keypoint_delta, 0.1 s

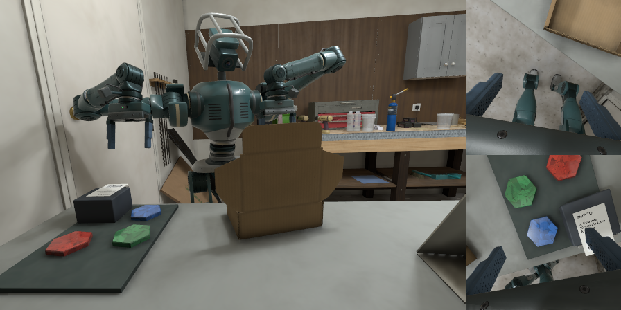R -310 92 668, -3 97 -25, -99 1 17, 108. L 158 100 812, 4 99 -9, -95 1 -30, 105. Base. Camera 331, -1 20 98, 100 4 0

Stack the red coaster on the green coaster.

R492511485495500493498500507 L500500500 B500500500
